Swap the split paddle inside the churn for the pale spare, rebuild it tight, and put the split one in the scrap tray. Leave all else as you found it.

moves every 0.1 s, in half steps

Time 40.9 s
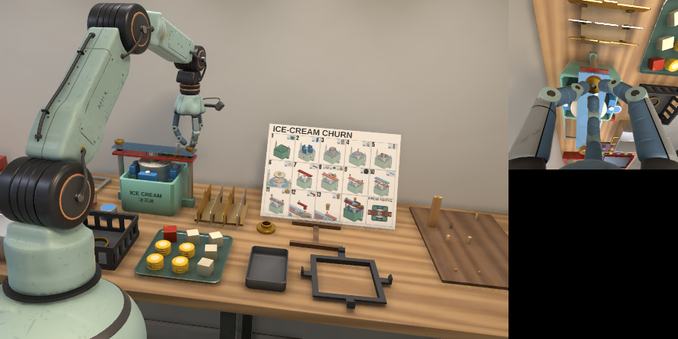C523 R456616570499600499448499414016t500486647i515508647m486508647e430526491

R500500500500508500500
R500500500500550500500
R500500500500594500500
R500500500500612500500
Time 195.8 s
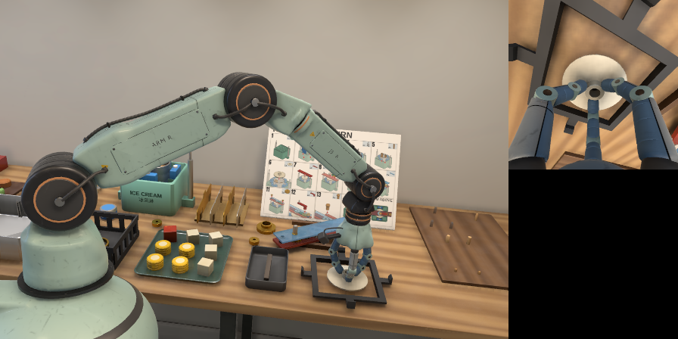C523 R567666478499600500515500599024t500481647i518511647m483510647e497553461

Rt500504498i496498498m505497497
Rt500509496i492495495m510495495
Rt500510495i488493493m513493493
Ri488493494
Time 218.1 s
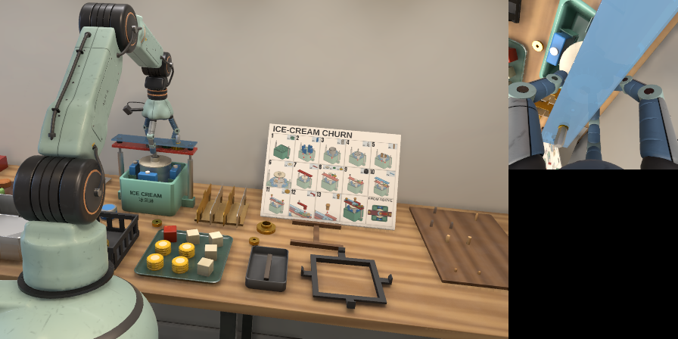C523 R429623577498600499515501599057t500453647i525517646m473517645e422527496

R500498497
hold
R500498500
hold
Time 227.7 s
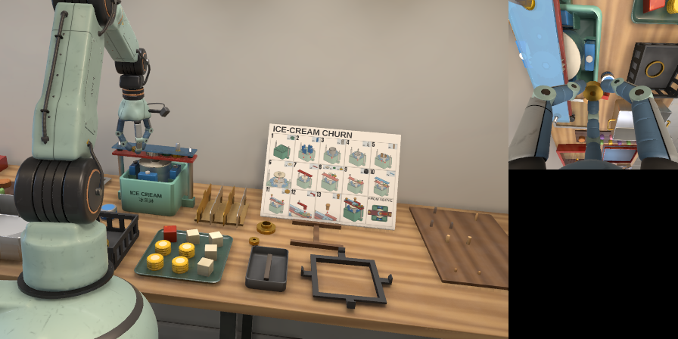C523 R416616557500600500445500416024t500480646i518510646m483510646e417512480

R437464573499450502500
R437474573500450500500
R444482565500456500500
R458496548502466501500
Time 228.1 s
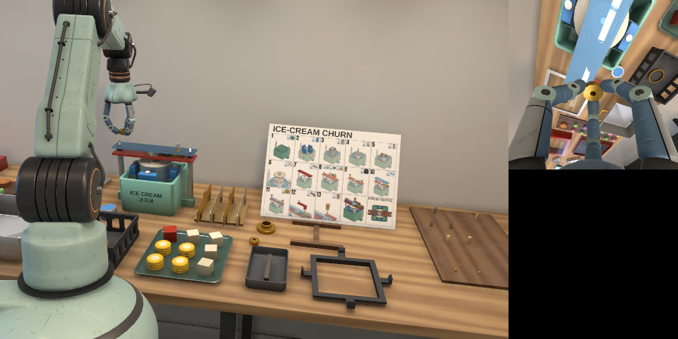C523 R403610573500600499479499402024t500480646i518510646m483510646e412521490

R470510535502476501500
R484520518502488501500
R493524508t500511495m511492494
R499518502
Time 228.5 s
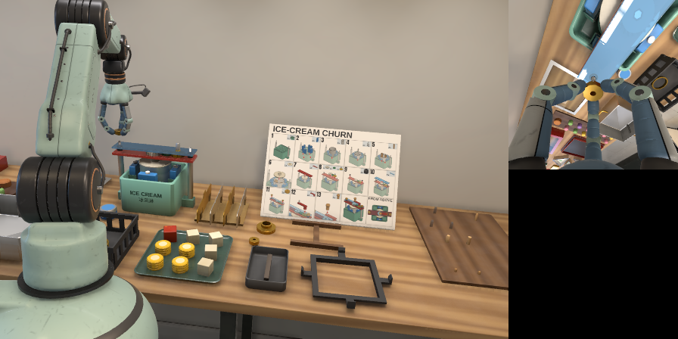C523 R399613578499600499491499400024t500480646i518510646m483510646e410525495

hold
hold
hold
R501500498
R501504498501498498500
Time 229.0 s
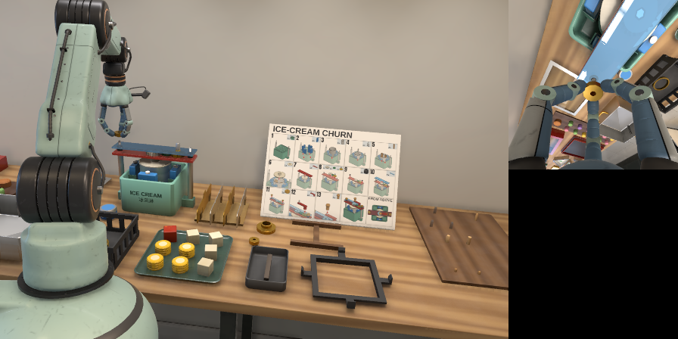C523 R399614577499600500491499400023t500481646i518510646m483510646e410525495

R500508500
R498510499
R501510498
R500510500t500507497i492494496m507494496
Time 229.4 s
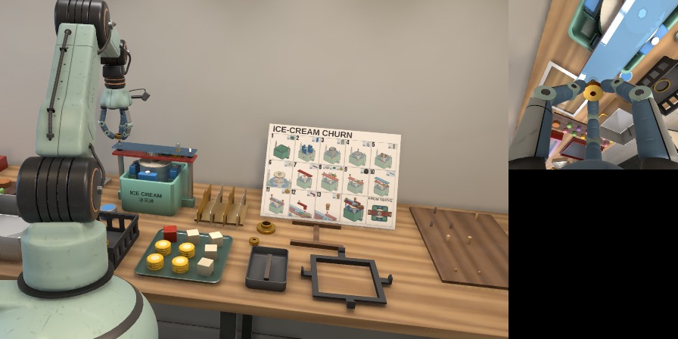C523 R399616577500600500491500400023t500481646i518510646m483510646e410525495

R500510500
R500510500
R500510500
R500510500
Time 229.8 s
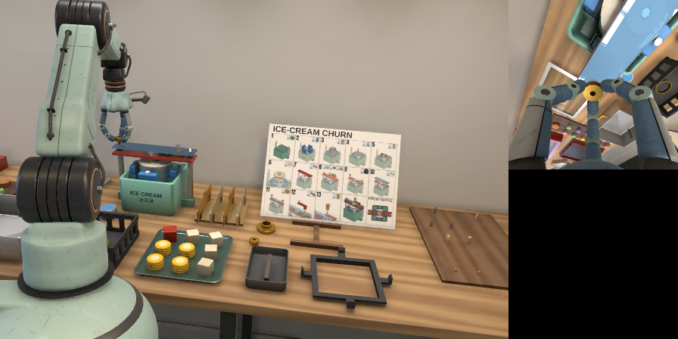C523 R399618577500600500491500400024t500480646i518510646m483509646e410526495

R500508500
hold
hold
R500498500497550500500
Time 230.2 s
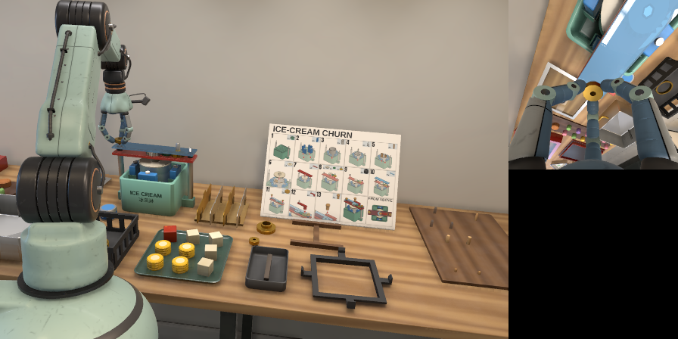C523 R399619577500600500491500400024t500480646i518510646m482509646e409526496

R499498502497600500500
R502498501500618500500
R502498501500620500500t500509496i490493495m509493495
R502498501500620500500t500510496i488492494m510492495
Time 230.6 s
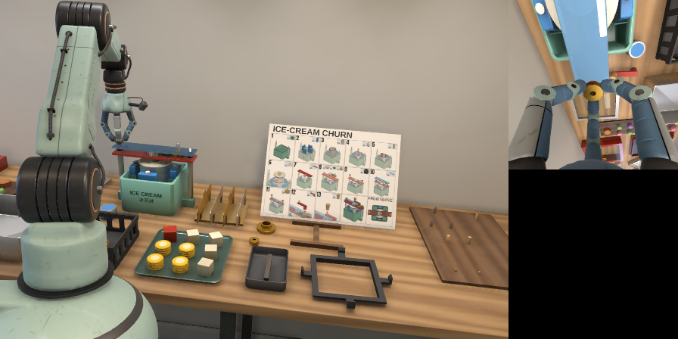C523 R399619577499600499421499438024t500480646i518510646m483510646e409527496

R502498501500618500500t500511495m511491494
R500498500500618500500
R500498500500618500500
R500498500498618499500
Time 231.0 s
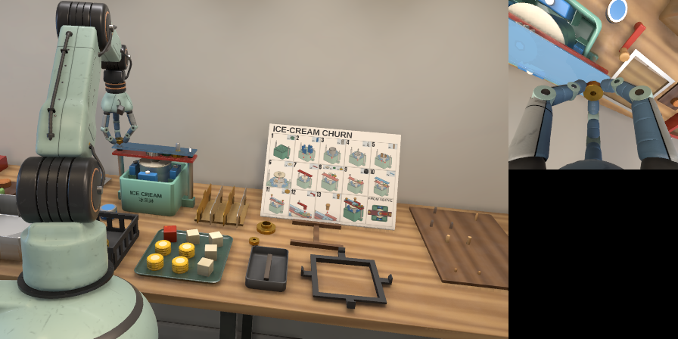C523 R399620577499600499403499523024t500481646i518510646m483510646e410527496

R500498500498620499500
R500498500500620500500
R500498500501620498500
R500498500500618500500
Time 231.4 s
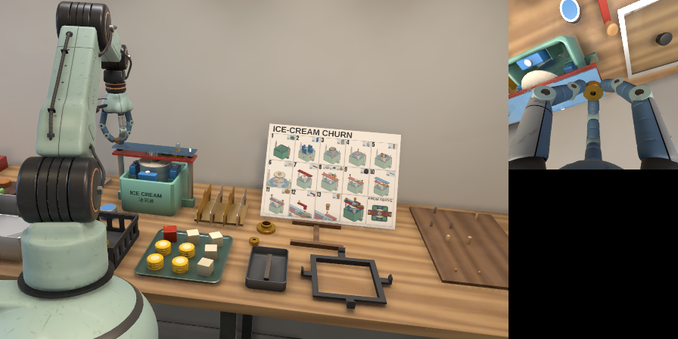C523 R399620577500600499458501591023t500480646i518510646m483510646e409527496

R500498500500618500500
R500498500500620500500
R500498500500618500500
R500498500500620500500
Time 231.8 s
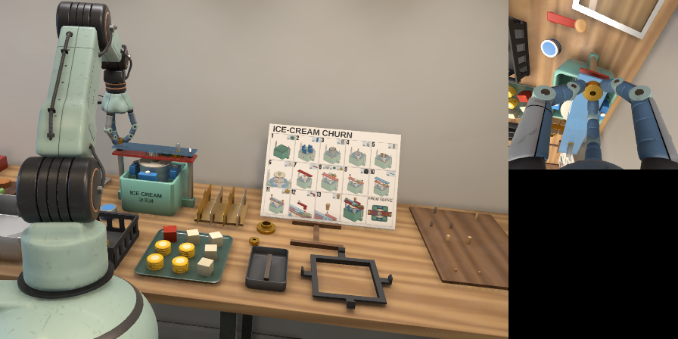C523 R399620577499600499544502590023t500480646i518510646m483510646e410527496

R500498500501620498500
R500498500501618498500
R500498500500618500500
R500498500500618500500
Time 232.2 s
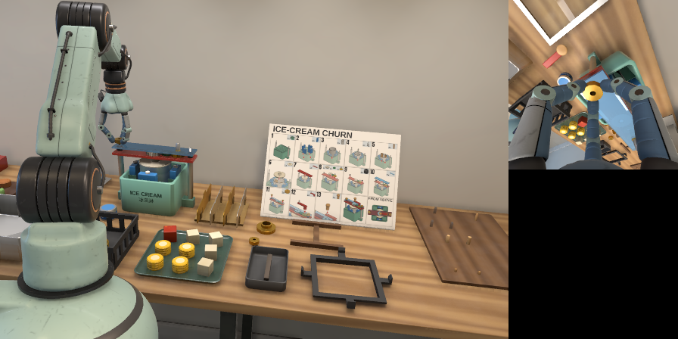C523 R399620577499600499598501521023t500480646i518510646m483510646e410527496

R500498500500618500500
R500498500500618500500i488493494m510491494
R500498500498618499500t500508497i491494496m507493496
R499498502498620499500t500503499i497498499m503498499
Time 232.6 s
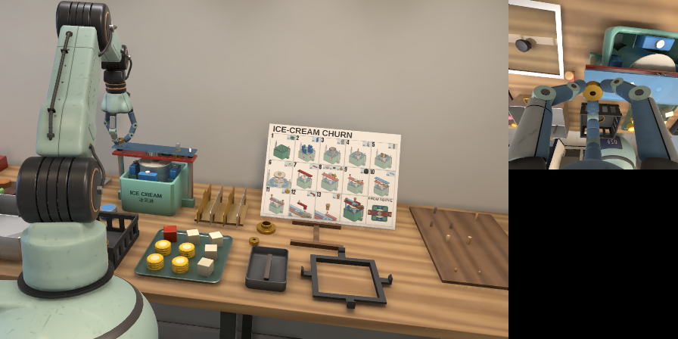C523 R399620577499600499578500437024t500480646i517510646m483509646e410527496

R499498502501612498500t500499500i501500500m499501500
R500498500501570498500t500497500i503501500m498501500
R500500500500518500500t500496500m497500500
R500502500499454502500i502501500
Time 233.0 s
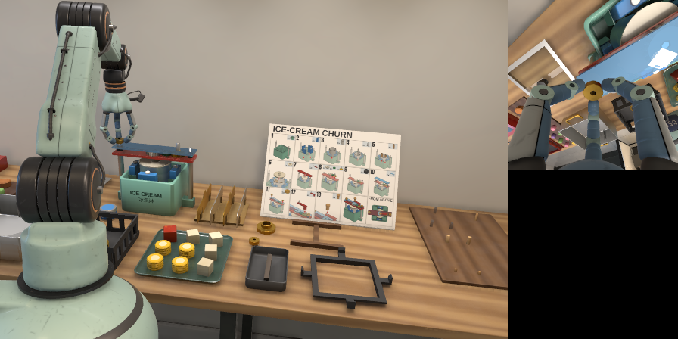C523 R399619577499600499536499407029t500477646i520511646m480512647e409527496

R500502500500406500500t500499500
R500500500500384500500t500499500i501501500
R500498500500380500500m499501500
R500500500500380500500
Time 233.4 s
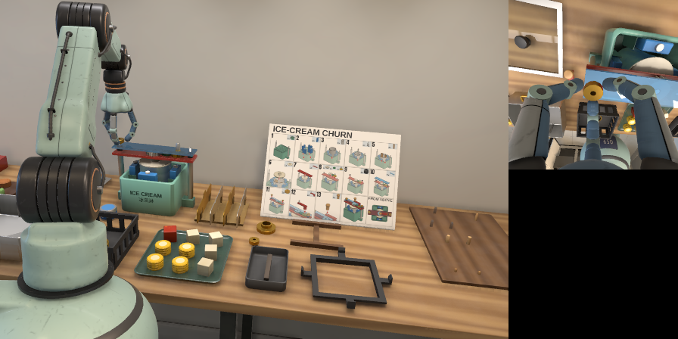C523 R399619577500600499592500460032t500476646i521512647m479511647e409527496

R500500500499382502500
R500500500499384502500
R500500500502382501500
R500500500502382501500
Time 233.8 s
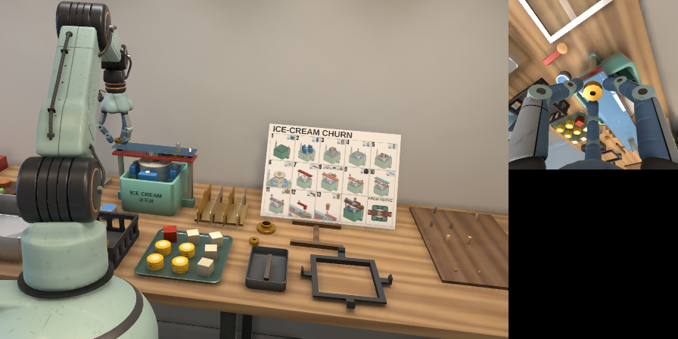C523 R399619577499600499589501546033t500475646i521512647m478512647e409527496

R500500500500380500500
R500500500498380499500
R500500500499380502500
R500500500499384502500
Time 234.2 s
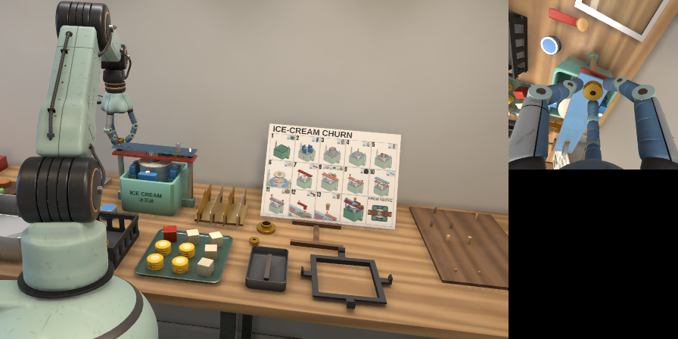C523 R399619577499600499518501598033t500475646i521512647m478512647e409527496

R500500500500382500500
R500500500500382500500
R500500500500382500500
R500500500500382500500
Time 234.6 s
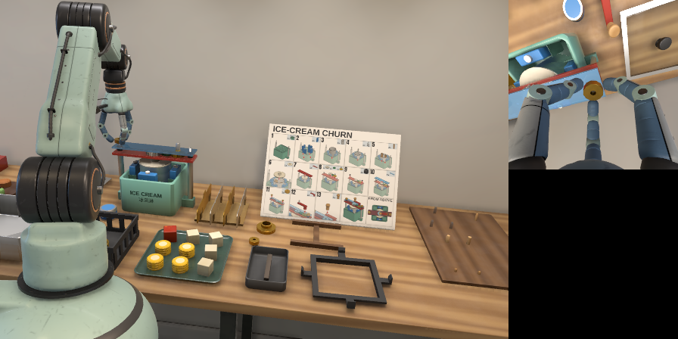C523 R399619577500600499434501576033t500475646i521512647m478512647e409527496

R500500500499380502500
R500500500499382502500
R500500500500382500500
R500500500502380501500
